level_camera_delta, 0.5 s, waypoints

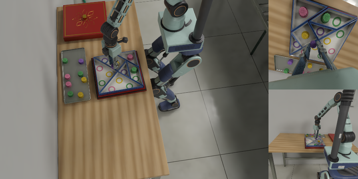R -130 1283 879, -1 100 -1, 66 0 -75, 28. Base. Camera 1378, -1 88 48, 100 1 0

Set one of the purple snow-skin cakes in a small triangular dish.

R558508492500499499499 B500500500
